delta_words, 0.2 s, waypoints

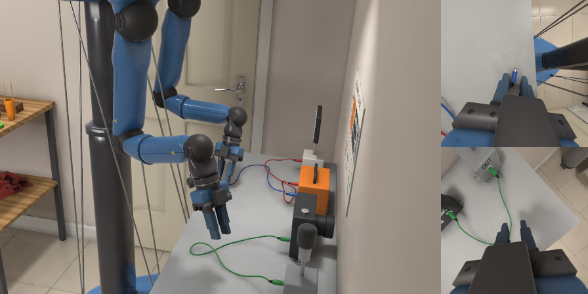R 26 687 1030, 28 92 -28, -72 1 -70, 26. L 39 771 1490, -18 92 -34, -88 0 47, 26. Base. Camera 812, 2 40 92, 100 -4 0

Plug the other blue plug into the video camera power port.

R right 0 L left 1 down 18 near 1 tipaway 0
